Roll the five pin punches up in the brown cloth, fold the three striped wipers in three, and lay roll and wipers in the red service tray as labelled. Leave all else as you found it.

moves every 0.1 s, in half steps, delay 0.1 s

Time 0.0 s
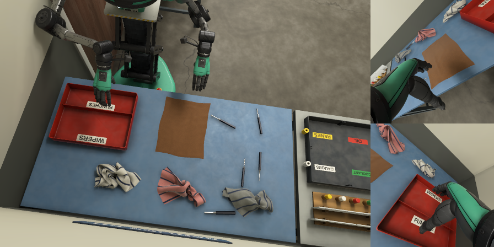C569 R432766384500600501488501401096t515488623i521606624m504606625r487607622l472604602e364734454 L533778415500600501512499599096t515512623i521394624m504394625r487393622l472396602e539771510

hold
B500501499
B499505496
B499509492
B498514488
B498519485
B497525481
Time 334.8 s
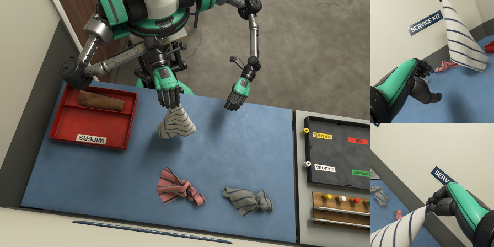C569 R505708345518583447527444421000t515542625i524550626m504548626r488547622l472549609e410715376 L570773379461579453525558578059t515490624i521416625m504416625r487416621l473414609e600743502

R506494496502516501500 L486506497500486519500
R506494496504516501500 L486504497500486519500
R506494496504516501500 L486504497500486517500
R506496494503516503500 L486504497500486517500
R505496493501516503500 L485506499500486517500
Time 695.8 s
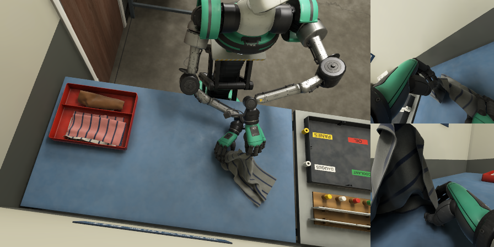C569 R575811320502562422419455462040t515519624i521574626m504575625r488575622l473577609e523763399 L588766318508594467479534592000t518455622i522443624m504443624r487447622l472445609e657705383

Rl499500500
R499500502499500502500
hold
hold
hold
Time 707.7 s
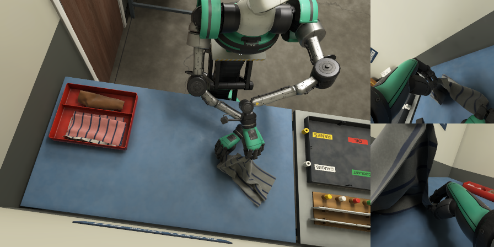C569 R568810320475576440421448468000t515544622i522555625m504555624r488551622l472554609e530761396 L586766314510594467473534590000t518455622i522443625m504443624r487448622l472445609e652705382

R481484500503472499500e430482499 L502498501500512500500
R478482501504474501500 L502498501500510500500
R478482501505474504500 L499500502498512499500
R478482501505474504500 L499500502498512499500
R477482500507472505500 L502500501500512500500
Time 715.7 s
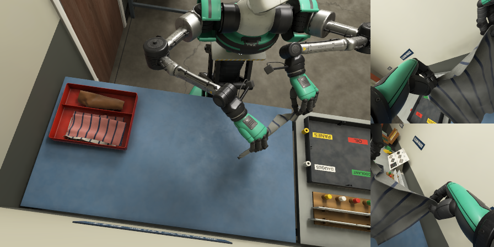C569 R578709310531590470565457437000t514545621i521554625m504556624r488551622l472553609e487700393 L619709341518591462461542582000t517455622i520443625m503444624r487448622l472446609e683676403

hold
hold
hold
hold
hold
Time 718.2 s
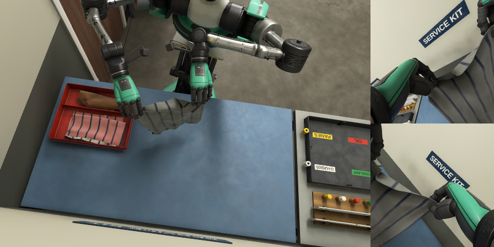C569 R472709336515591461534458416000t514544621i521554625m504556624r488551622l472553609e421700447 L521709348501590457496543590000t517455622i520443625m503444624r487448622l472446609e604676379

B519450440
B520442432
B521440429
L505498504500500500500 B520442431
B518449437
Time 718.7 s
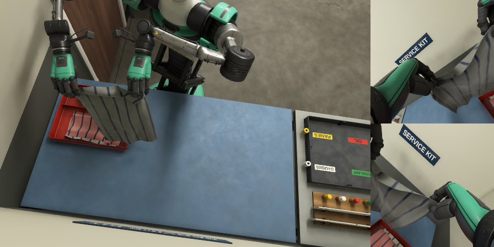C569 R411710357507590458514457411000t514544621i521554625m504556624r488551622l472553609e392700474 L462709357492591458517542589000t516455622i520443625m503444624r487448622l472446609e557676369

B514458448
Lm501507497 B511471462
B506484479
L513498494
hold
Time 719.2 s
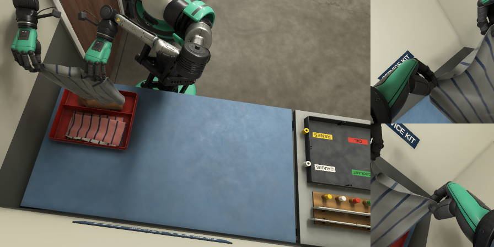C569 R379709377501590457501457410000t514544621i521554625m504556624r488551622l472553609e375700500 L430709371487591460530542585000t516455622i520443625m504443624r487448622l472446609e520676368

hold
hold
hold
hold
hold
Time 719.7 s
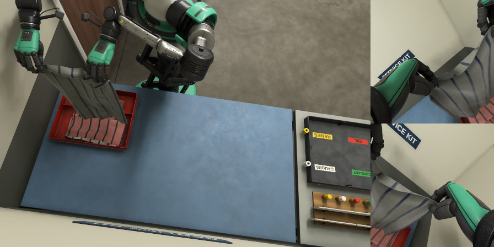C569 R381709376501590457501457410000t514544621i521554625m504556624r488551622l472553609e375700499 L432709370486591460530542586000t516455622i520443625m504443624r487448622l472446609e521676368

hold
hold
hold
hold
hold
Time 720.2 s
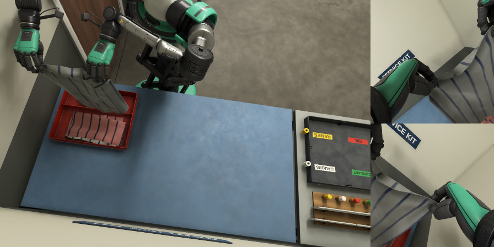C569 R381709376501590457501457410000t514544621i521554625m504556624r488551622l472553609e375700499 L432709370486591460529542586000t516455622i520443625m504443624r487448622l472446609e520676368

hold
hold
hold
hold
hold
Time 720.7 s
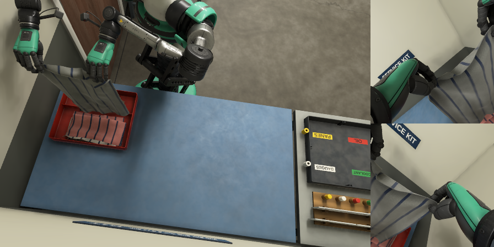C569 R381709376501590457501457410000t514544621i521554625m504556624r488551622l472553609e375700499 L432709370486591460529542586000t516455622i520443625m504443624r487448622l472446609e520676368

hold
hold
hold
hold
hold
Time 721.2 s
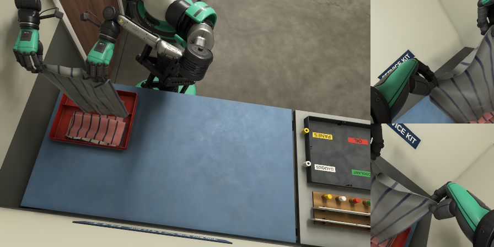C569 R381709376501590457501457410000t514544621i521554625m504556624r488551622l472553609e375700499 L432709370486591460530542586000t516455622i520443625m504443624r487448622l472446609e520676368

hold
hold
hold
hold
hold
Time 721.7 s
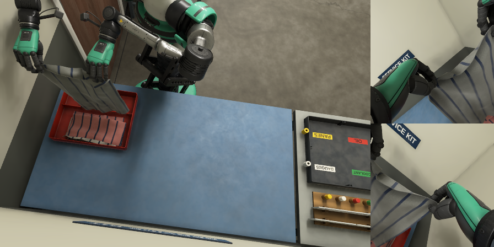C569 R381709376501590457501457410000t514544621i521554625m504556624r488551622l472553609e375700499 L432709370486591460530542586000t516455622i520443625m504443624r487448622l472446609e520676368

hold
hold
hold
hold
hold
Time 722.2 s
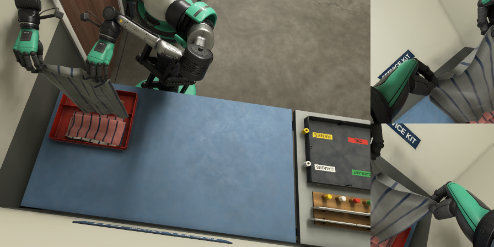C569 R381709376501590457501457410000t514544621i521554625m504556624r488551622l472553609e375700499 L432709370486591460530542586000t516455622i520443625m504443624r487448622l472446609e520676368

hold
hold
hold
hold
hold
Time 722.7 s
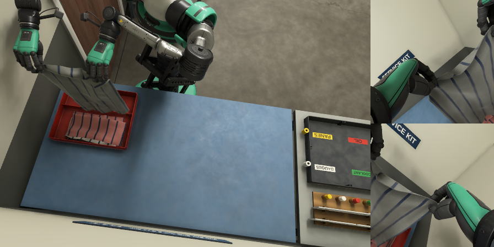C569 R381709376501590457501457410000t514544621i521554625m504556624r488551622l472553609e375700499 L432709370486591460530542586000t516455622i520443625m504443624r487448622l472446609e520676368

hold
hold
hold
hold
hold
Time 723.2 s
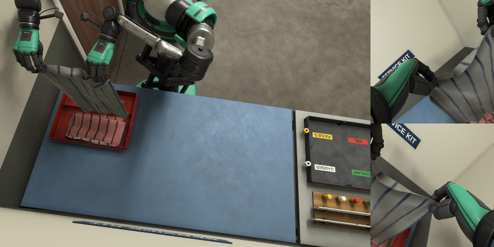C569 R381709376501590457501457410000t514544621i521554625m504556624r488551622l472553609e375700499 L432709370486591460530542586000t516455622i520443625m504443624r487448622l472446609e520676368

hold
hold
hold
hold
hold
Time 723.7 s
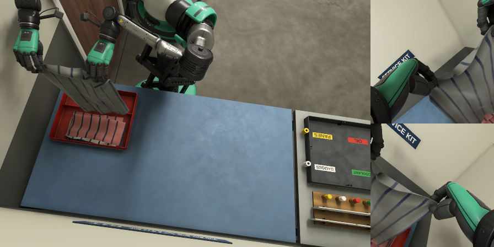C569 R381709376501590457501457410000t514544621i521554625m504556624r488551622l472553609e375700499 L432709370486591460530542586000t516455622i520443625m504443624r487448622l472446609e520676368

hold
hold
hold
hold
hold
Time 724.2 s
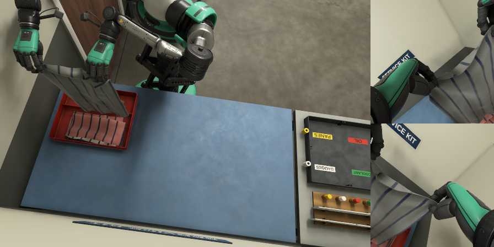C569 R381709376501590457501457410000t514544621i521554625m504556624r488551622l472553609e375700499 L432709370486591460530542586000t516455622i520443625m504443624r487448622l472446609e520676368

hold
hold
hold
hold
hold
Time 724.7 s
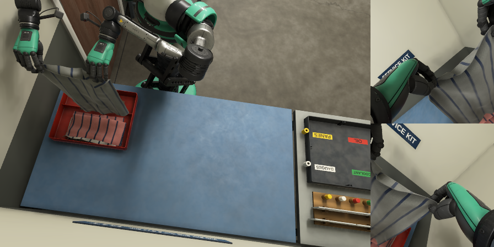C569 R381709376501590457501457410000t514544621i521554625m504556624r488551622l472553609e375700499 L432709370486591460530542586000t516455622i520443625m504443624r487448622l472446609e520676368

hold
hold
hold
R501498503 L501500503
R500498506 L502502507
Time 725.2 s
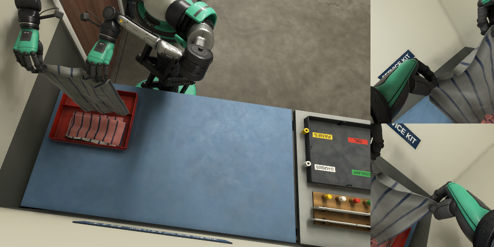C569 R381709376501590457501457410000t514544621i521554625m504556624r488551622l472553609e375700499 L432709370486591460530542586000t516455622i520443625m504443624r487448622l472446609e520676368

R500496511 L502504513
R504496514 L502506518e495486509
R505496517500498500500 L502508520e496480511
R504496518 L503508520e495480513
R502498520 L503508520e493484513
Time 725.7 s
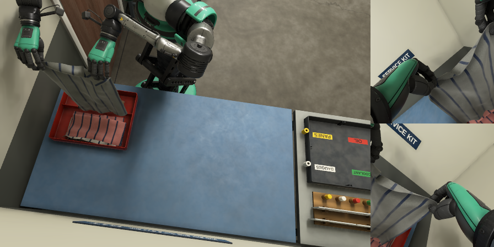C569 R381708380501590457502457410000t514544621i521554625m504556624r488551622l472553609e375700502 L432711374486591460529543586000t516455622i520443625m504443624r487448622l472446609e520674370

R502500518 L503508520500498500500e494484511
R502500518 L502508520e492484512
R502502520 L502510520e492484512
R503504520 L502510520e496482511
R502504518 L502508518e496484511
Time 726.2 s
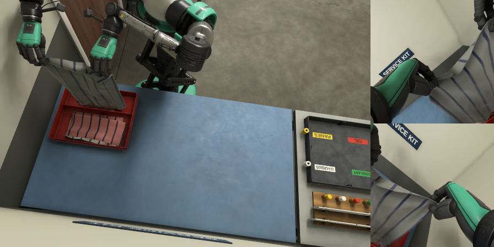C569 R382709384501590457502457410000t514544621i521554625m504556624r488551622l472553609e374701506 L433713379486590460529543586000t516455622i520443625m504443624r487448622l472446609e518670373

R504504512502498501500 L504506514e498484512
R501504509 L502504507e500486511
L501502503e502490507
hold
hold
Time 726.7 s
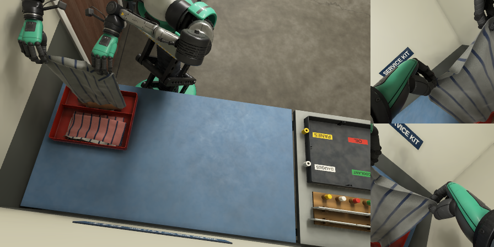C569 R382710387501591458503458409000t514545621i521554625m504556624r488551622l472553609e374702509 L433715381486591460529543586000t516455622i520443625m504443624r487448622l472446609e517666375

hold
hold
hold
hold
hold
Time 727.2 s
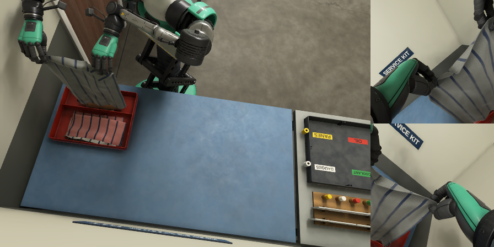C569 R382710387501591458503458409000t514545621i521554625m504556624r488551622l472553609e374702509 L433715381486591460529542586000t516455622i520443625m504443624r487448622l472446609e517666375

hold
hold
hold
hold
hold
R499502502 L499504502
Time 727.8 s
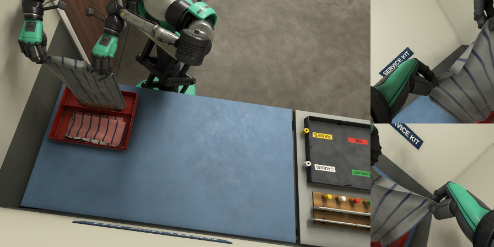C569 R382710387501591458503458409000t514545621i521554625m504556624r488551622l472553609e374702509 L433715381486591460529542586000t516455622i520443625m504443624r487448622l472446609e517666375

R499506504 L499508504
R499512504 L498514506
R499516504 L496518505
R497518503499502497500 L497522503
R497520503 L497524503
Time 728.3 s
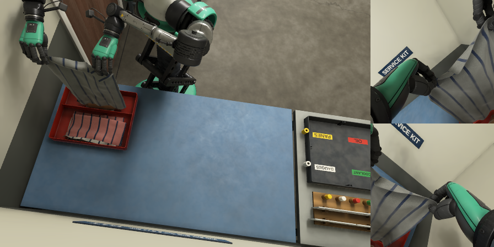C569 R382712388501591458503458409000t514545621i521554625m504556624r488551622l472553609e374703510 L432718382486591460529543586000t516455622i520443625m504443624r487448622l472446609e515667375

R497522501 L497526501
R498522499 L496526499
R498524495 L498524495
R497524490 L497522490
R496522488 L498522487
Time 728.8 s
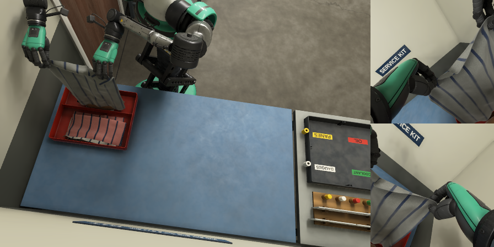C569 R381719387502591458502458409000t514544621i521554625m504556624r488551622l472553609e374705511 L431725381487590460529543586000t516455622i520443625m504443624r487448622l472446609e512670374

R496520486 L496520486503500499500
R497518484502500501500 L497516484e503504497
R498516480 L498516482
R499514478502500501500 L499514478
R497512478 L498512476
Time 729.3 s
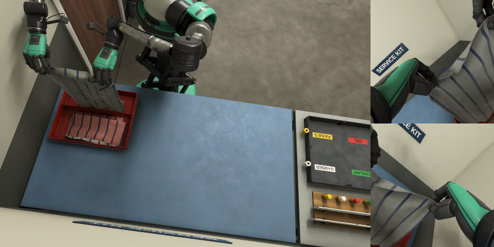C569 R380723383502591458502458409000t514545621i521554625m504556624r488551622l472553609e374706508 L431729377487591461529541586000t516455622i520443625m504443624r487448622l472446609e513671373

R498510476502500501500 L498510476503500499500
R498510476 L498508476
R498506476502500501500 L496506475
R496504475e502494477 L496506475502500501500
R498504476502500501500e502490475 L498504476
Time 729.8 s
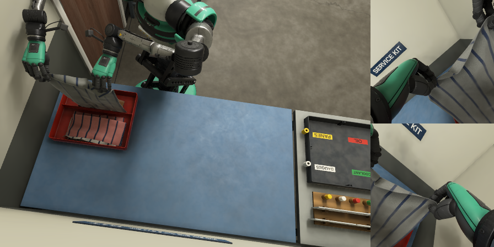C569 R380726377501592460502460408000t514545621i521554625m504556624r488551622l472553609e374707502 L430732371488592462529540587000t516455622i520443625m504443624r487448622l472446609e515674371

R496504475 L498504476503500499500
R498502474502500501500 L498502474503500499500
R498504474503502499500 L497504473
R498504476504502499500 L497504473503502499500
R496504475 L498506476503500499500
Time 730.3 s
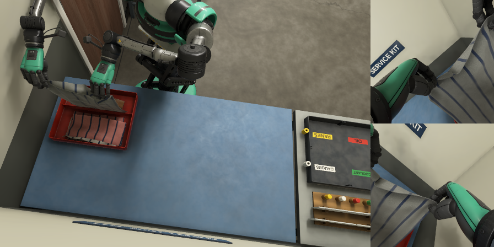C569 R379727370501593463502463407000t514545621i521554625m504556624r488551622l472553609e375706493 L429734364488593464530537588000t516455622i520443625m504443624r487448622l472446609e518676369

R496506475502500501500 L498506476503500499500e510500497
R498506476502500501500 L498506476502500501500
R498506476502500501500 L496504475502500501500
R498508476502500501500 L498508476503500499500
R498508476502500501500 L497508478503500499500
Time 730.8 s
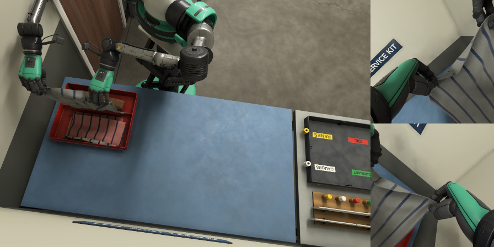C569 R378729364501593464502464407000t514545621i521554625m504556624r488551622l472553609e377706487 L429735358489594466530535589000t516455622i520443625m504443624r487448622l472446609e520677368

R498508476502500501500 L498508476503500499500
R497508478502500501500 L497508478
R497510478503500499500 L497510478502500501500
R497510478503500499500 L497510478502500501500
R497512478502500501500 L497512478503500499500
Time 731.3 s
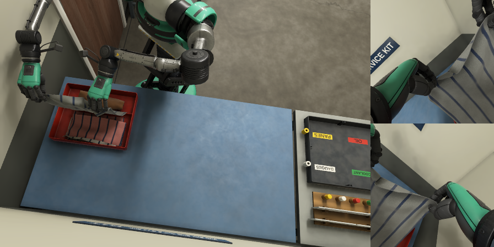C569 R377732357502594467502467406000t514545621i521554625m504556624r488551622l472553609e379707479 L428738352490594469530533589000t516455622i520443625m504443624r487448622l472446609e521680366

R499512478504500501500 L497512478503500499500
R497514480 L497514478503500499500
R497512478 L499512478
R497512478 L499512478
R498510480 L497512480e501504498
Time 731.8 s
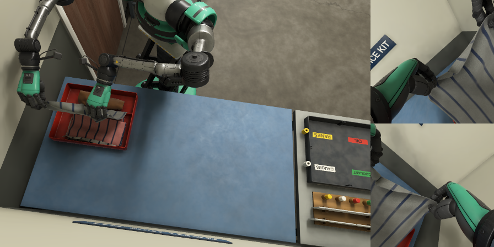C569 R377735352501595469502469405000t514545621i521554625m504556624r488551622l472553609e382708474 L427741346491595470530531590000t516455622i520443625m504443624r487448622l472446609e521682365

R498512480497500501500 L497512480499500502500e500500500
R497512478 L497510478497500501500e501504498
R497512478 L499512478497500501500e501508496
R497510478496500501500 L498512480497500501500
R498510480 L498510480497500501500
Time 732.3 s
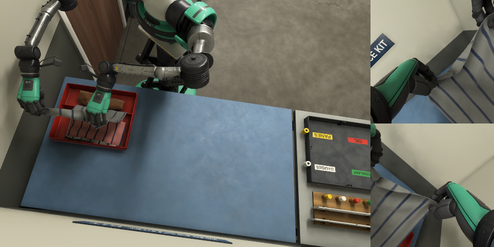C569 R376739346501594467502467406000t514545621i521554625m504556624r488551622l472553609e385710467 L427745340490594469530533590000t516455622i520443625m504443624r487448622l472446609e521684365

R498508487 L499506485
R499504491 L499504491
hold
hold
hold
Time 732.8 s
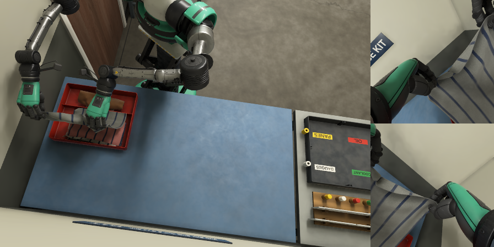C569 R376740343501594466502466406000t514545621i521554625m504556624r488551622l472553609e387711465 L426746338490594468530534589000t516455622i520443625m504443624r487448622l472446609e521685364

hold
hold
R500500500
hold
hold
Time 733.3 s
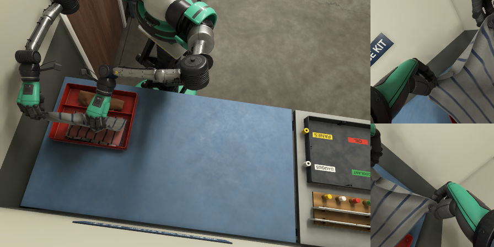C569 R376740343501594466502466406000t514545621i521554625m504556624r488551622l472553609e387711465 L426746338489594468530534589000t516455622i520443625m504443624r487448622l472446609e521685364

hold
hold
hold
hold
hold
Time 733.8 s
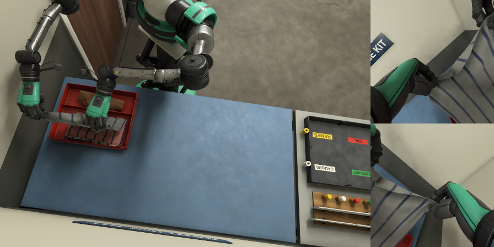C569 R376740343501594466502466406000t514545621i521554625m504556624r488551622l472553609e387711465 L426746338489594468530534589000t516455622i520443625m504443624r487448622l472446609e521685364

hold
hold
hold
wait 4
R501502498 L501502498
R499504496498500499500 L500504494497500501500
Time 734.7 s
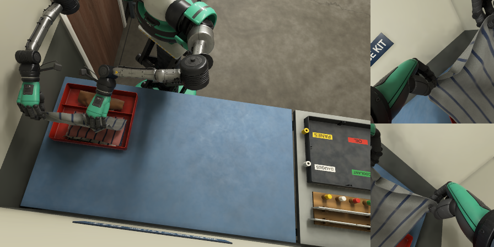C569 R376740343501594466502466406000t514545621i521554625m504556624r488551622l472553609e387711465 L426746338489594468530534589000t516455622i520443625m504443624r487448622l472446609e521685364

R500510489496500499500 L500510487
R498514487496500499500 L499514485495500502500
R499520485496500501500 L499518485495500502500
R500522487494500500500 L500520487495500502500
R501522490 L501522490495500502500
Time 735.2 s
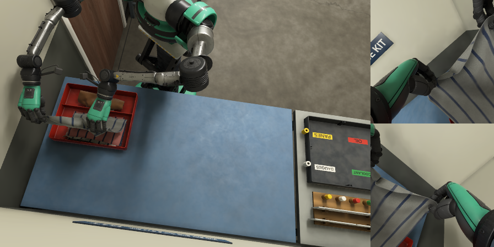C569 R376744340501593463502463407000t514545621i521554625m504556624r488551622l472553609e388713463 L426750334488593465529537588000t516455622i520443625m504443624r487448622l472446609e521686364

R500524494496500501500 L503524492495500502500
R502526494496500501500 L502524494495500502500
R501526496 L503526497e496506499
R504516501 L503516503
R503506510502502501500e492494512 L503506510501500498500
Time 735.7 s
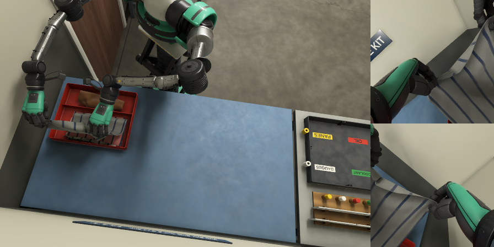C569 R376750338502592460502460408000t514545621i521554625m504556624r488551622l472553609e389718462 L427756333487591462529540587000t516455622i520443625m504443624r487448622l472446609e520689363

R503498520504502501500e485486520 L503498520503500499500
R505494529504500499500e481486525 L505496527505500498500
R507496530507498498500 L507496530507500498500
R505494527506500500500 L505496527507500498500
R504498525508500501500 L504496525507500498500
